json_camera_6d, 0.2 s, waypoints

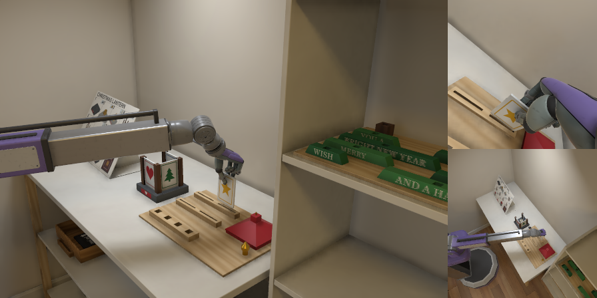R 10 102 1355, -1 94 35, 76 -22 62, 0, tips 15 40 121, 23 55 121, 8 54 122, -8 28 66, -17 30 57. Base. Camera 1494, 1 -94 -35
{"arm": {"position": [0.010, 0.102, 1.355], "rotation": [-0.654, -0.274, 0.705, 0.756, -0.222, 0.615], "gripper": 0.000, "thumb": [0.015, 0.040, 0.121], "index": [0.023, 0.055, 0.121], "middle": [0.008, 0.054, 0.122], "ring": [-0.008, 0.028, 0.066], "little": [-0.017, 0.030, 0.057]}, "base": [0.000, 0.000, 0.000]}

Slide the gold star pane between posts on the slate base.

{"arm": {"position": [-0.040, 0.053, 1.369], "rotation": [-0.433, -0.318, 0.843, 0.901, -0.149, 0.407], "gripper": 0.000, "thumb": [0.017, 0.057, 0.114], "index": [0.022, 0.047, 0.119], "middle": [0.006, 0.045, 0.118], "ring": [-0.008, 0.028, 0.063], "little": [-0.016, 0.030, 0.058]}, "base": [0.000, 0.001, 0.000]}
